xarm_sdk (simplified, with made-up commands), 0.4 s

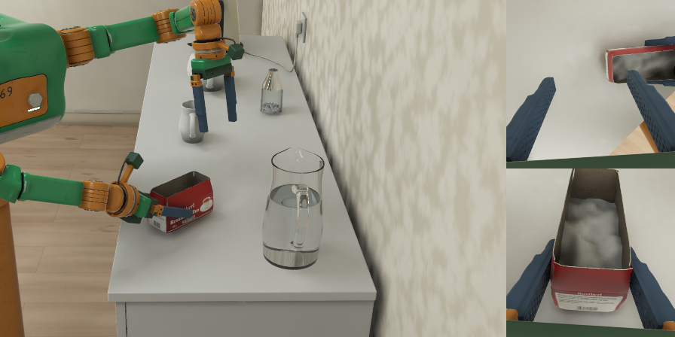R 358 205 43, 0 89 -46, 100 0 -1, 65. L 364 328 206, 20 -1 -98, 1 -100 2, 78. Camera 1327 -704 797, -57 69 -44, 75 66 4
right.set_servo_cartesian([357.6, 204.6, 43.3, -178.9, -62.8, 89.0])
right.set_gripper_position(694)
left.set_servo_cartesian([363.7, 327.8, 205.7, 179.1, -11.6, 0.5])
left.set_gripper_position(832)

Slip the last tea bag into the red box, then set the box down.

right.set_servo_cartesian([357.1, 203.6, 34.4, -178.9, -62.7, 89.0])
right.set_gripper_position(670)
left.set_servo_cartesian([364.8, 356.4, 205.0, 179.9, -14.8, 0.3])
